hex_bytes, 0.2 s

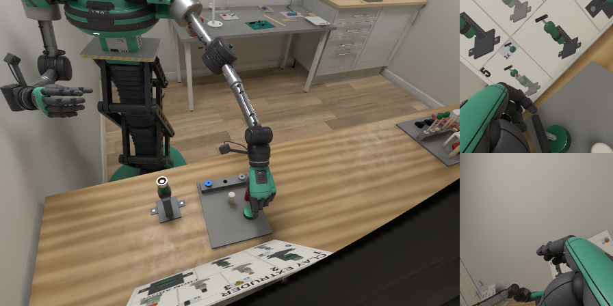R -364 385 559, 96 6 28, 28 -43 -86, 96, tips 15 -12 123, 21 106 124, 4 106 125, -13 107 122, -28 104 102. L 115 662 410, 0 100 0, -15 0 99, 44, tips 15 -6 124, 15 -88 126, 6 -43 74, -10 -40 66, -22 -40 60. Camera 737, 5 73 69, 100 -7 0

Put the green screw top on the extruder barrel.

8008008008008008000008008008008008008008008008008008008008008008007FE804812800800800898800800800800800800800800800800800800800800800
